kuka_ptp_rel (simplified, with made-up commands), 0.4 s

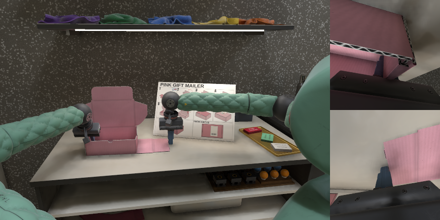R joints 96 35 -92 94 -85 90 -101, 831 -113 17, 0 0 -100, 35 94 0, 0. L joints 102 43 -104 86 86 -57 26, 988 240 22, 47 -17 -87, 35 94 0, 9. Torso joints 463. Base. Camera -30 325 505, 86 -41 -32, -43 -90 0

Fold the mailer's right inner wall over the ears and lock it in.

R: PTP_REL {A1 -0.44, A2 -0.28, A3 -0.16, A4 0.08, A5 -0.36, A6 -0.40, A7 0.34}
R: GRIP(0.1)
L: PTP_REL {A1 -0.03, A2 -0.03, A3 0.00, A4 -0.07, A5 0.03, A6 0.01, A7 -0.05}
L: GRIP(0.0)
